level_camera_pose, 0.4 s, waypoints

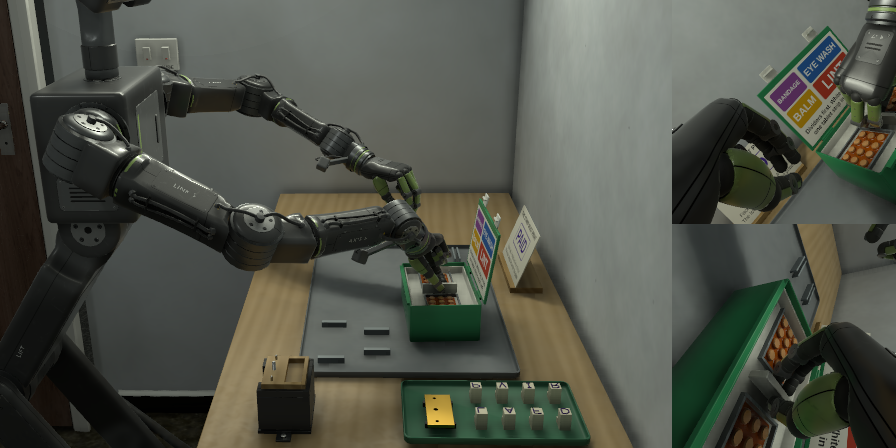R 196 701 1495, 52 86 -1, 1 0 100, 4, tips 15 37 123, 23 56 125, 6 57 123, -10 43 56, -22 42 51. L 142 603 1664, 41 87 -27, -72 50 49, 6, tips 15 -36 125, 24 -57 125, 6 -57 125, -10 -40 66, -22 -39 59. Base. Camera 778, -1 35 94, 100 2 0
R549675624552586499501500600004t500500500i500500500m500500500r500500500l500500500 L536651666541587473428550549006t500500500i500500500m500500500r500500500l500500500 B500500500

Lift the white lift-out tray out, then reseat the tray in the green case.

R549672624552585499501500600000t501506498i499497499m500499500r500499500l501500500 L535651666541587473428550549006i499500500
